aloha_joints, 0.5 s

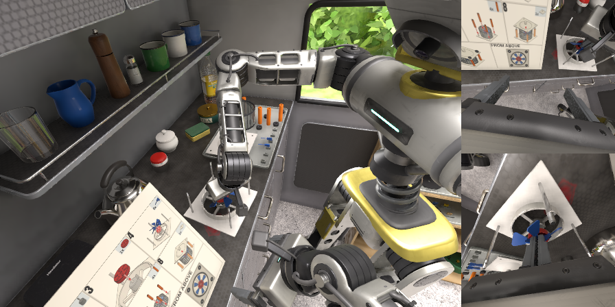R joints 92 24 -114 106 73 -91 -27, 417 -150 933, 16 -41 -90, 93 38 0, 3. L joints 80 62 -96 135 53 -49 37, 389 106 1002, 43 -47 -77, -74 -67 0, 110. Torso joints 476. Base. Camera 441 306 1491, -10 -74 -66, -98 20 -8
[1.396, 1.075, -1.670, 2.365, 0.928, -0.857, 0.648, 1.00, 1.609, 0.415, -1.987, 1.850, 1.276, -1.580, -0.473, 0.03, 0.476, 0.000, 0.000, 0.000]

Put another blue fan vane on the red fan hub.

[1.396, 1.076, -1.670, 2.365, 0.928, -0.857, 0.648, 1.00, 1.622, 0.415, -1.975, 1.858, 1.291, -1.593, -0.474, 0.16, 0.476, 0.000, 0.000, 0.000]
